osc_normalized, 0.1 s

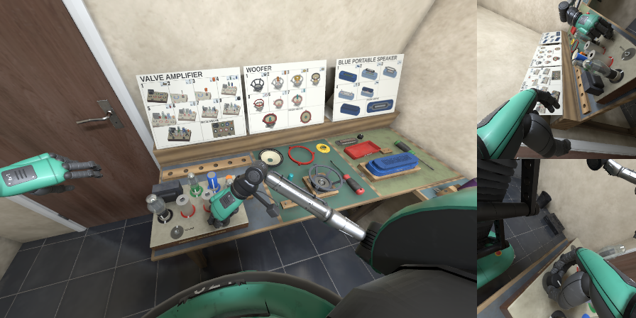R 308 -30 74, 14 6 -99, -33 94 1, 19, tips 16 31 124, 23 65 124, 6 65 124, -10 43 56, -22 42 50. L 436 327 242, 53 -7 -85, -26 94 -24, 60, tips 15 -9 125, 23 -84 125, 7 -84 125, -10 -40 66, -21 -38 59. Base. Head -14 46. Camera 88 -20 602, 66 -17 -73, -25 -97 1

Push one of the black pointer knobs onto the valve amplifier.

[-0.003, -0.001, 0.027, 0.000, 0.000, 0.000, 0.90, -0.011, -0.094, 0.041, 0.003, 0.043, 0.014, 0.001, 0.041, 0.016, 0.000, 0.000, 0.000, 0.000, 0.000, 0.000, 0.000, 0.000, 0.000, 0.000, 0.000, 0.000, -0.24, 0.000, 0.000, 0.000, 0.000, 0.000, 0.000, 0.000, 0.000, 0.000, 0.000, 0.000, 0.000, 0.000, 0.000, 0.000, 0.000, 0.000, 0.000, 0.000, 0.000]
